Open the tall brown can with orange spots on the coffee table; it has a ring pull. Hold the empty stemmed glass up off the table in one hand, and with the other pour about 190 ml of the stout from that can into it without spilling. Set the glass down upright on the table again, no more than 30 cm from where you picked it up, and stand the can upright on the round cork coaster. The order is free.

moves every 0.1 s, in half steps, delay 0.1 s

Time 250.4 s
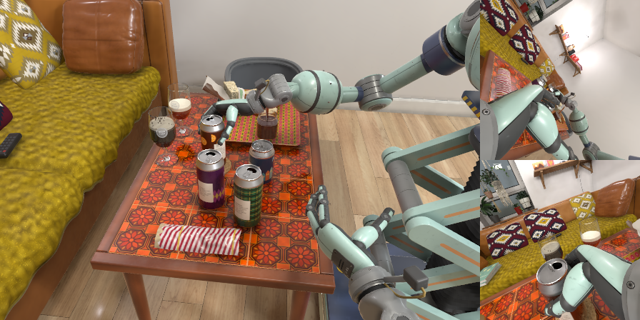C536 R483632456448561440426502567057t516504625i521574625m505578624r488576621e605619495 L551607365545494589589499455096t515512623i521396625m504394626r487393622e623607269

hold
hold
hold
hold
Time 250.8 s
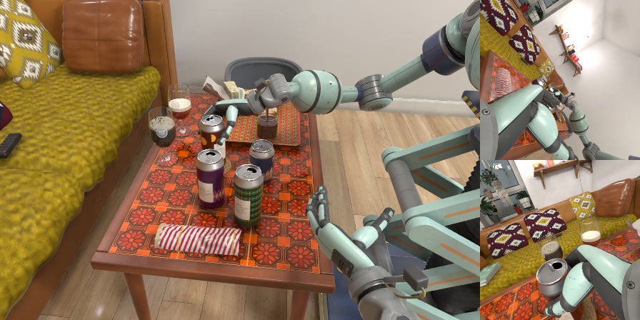C536 R483632456448561440426502567057t516504625i521574625m505578624r488576621e605619495 L551607365545494589589499455096t515512623i521396625m504394626r487393622e623607269

hold
hold
hold
hold
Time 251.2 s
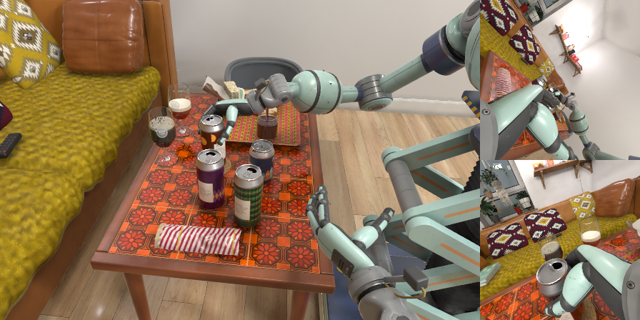C536 R483632456448561440426502567057t516504625i521574625m505578624r488576621e605619495 L551607365545494589589499455096t515512623i521396625m504394626r487393622e623607269

hold
hold
hold
hold
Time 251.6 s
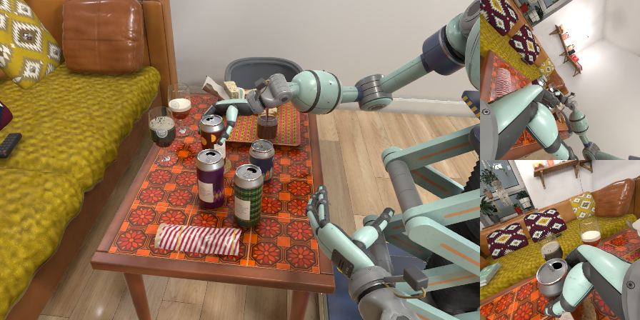C536 R483632456448561440426502567057t516504625i521574625m505578624r488576621e605619495 L551607365545494589589499455096t515512623i521396625m504394626r487393622e623607269

hold
hold
hold
hold
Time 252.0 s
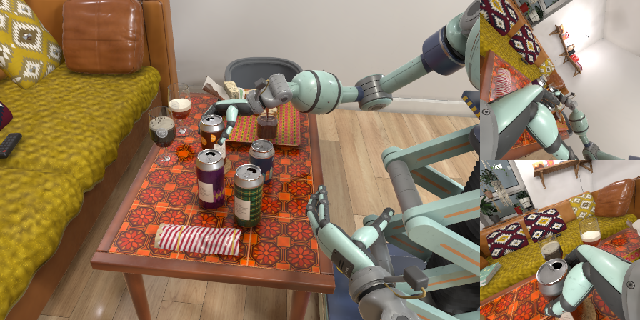C536 R483632456448561440426502567057t516504625i521574625m505578624r488576621e605619495 L551607365545494589589499455096t515512623i521396625m504394626r487393622e623607269

hold
hold
hold
hold
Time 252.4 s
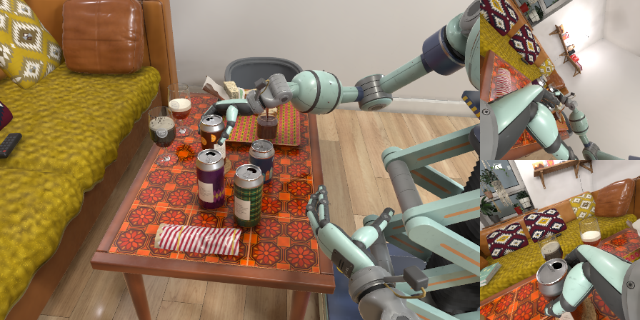C536 R483632456448561440426502567057t516504625i521574625m505578624r488576621e605619495 L551607365545494589589499455096t515512623i521396625m504394626r487393622e623607269

hold
hold
hold
hold
